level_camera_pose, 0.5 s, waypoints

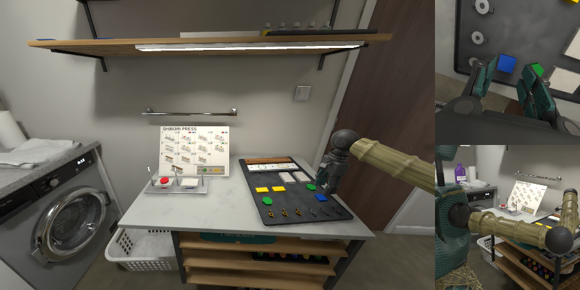R 493 459 524, -2 100 1, -8 -1 100, 48. Base. Camera 539, 0 43 90, 100 1 0
R623615381498600501492499600048 B500500500

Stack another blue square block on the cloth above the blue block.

R624615381500600500493500600048
